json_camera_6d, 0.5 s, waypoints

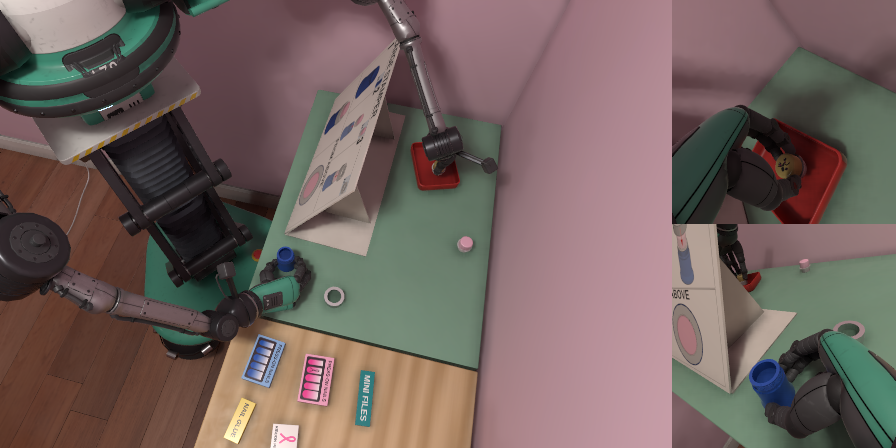R -107 87 988, 1 -44 90, 100 2 0, 31, tips 15 23 124, 24 69 125, 6 69 125, -10 43 56, -22 41 51. L 251 -142 1090, -7 45 89, -45 78 -43, 22, tips 15 -27 124, 24 -63 125, 6 -64 125, -10 -43 56, -22 -41 51. Base. Camera 939, 2 -46 -89
{"right": {"position": [-0.107, 0.087, 0.988], "rotation": [0.023, -0.899, -0.437, 1.000, 0.025, 0.001], "gripper": 0.031, "thumb": [0.015, 0.023, 0.124], "index": [0.024, 0.069, 0.125], "middle": [0.006, 0.069, 0.125], "ring": [-0.010, 0.043, 0.056], "little": [-0.022, 0.041, 0.051]}, "left": {"position": [0.251, -0.142, 1.090], "rotation": [0.891, 0.429, -0.147, -0.448, 0.785, -0.428], "gripper": 0.022, "thumb": [0.015, -0.027, 0.124], "index": [0.024, -0.063, 0.125], "middle": [0.006, -0.064, 0.125], "ring": [-0.010, -0.043, 0.056], "little": [-0.022, -0.041, 0.051]}, "base": [0.000, 0.000, 0.000]}

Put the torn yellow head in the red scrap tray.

{"right": {"position": [-0.108, 0.088, 0.990], "rotation": [0.032, -0.896, -0.442, 0.999, 0.035, 0.002], "gripper": 0.017, "thumb": [0.017, 0.051, 0.115], "index": [0.022, 0.053, 0.120], "middle": [0.006, 0.057, 0.121], "ring": [-0.010, 0.043, 0.056], "little": [-0.021, 0.040, 0.052]}, "left": {"position": [0.251, -0.139, 1.095], "rotation": [0.892, 0.427, -0.149, -0.448, 0.785, -0.429], "gripper": 0.033, "thumb": [0.015, -0.020, 0.124], "index": [0.024, -0.071, 0.125], "middle": [0.006, -0.072, 0.125], "ring": [-0.010, -0.042, 0.058], "little": [-0.021, -0.041, 0.052]}, "base": [0.000, 0.000, -0.001]}
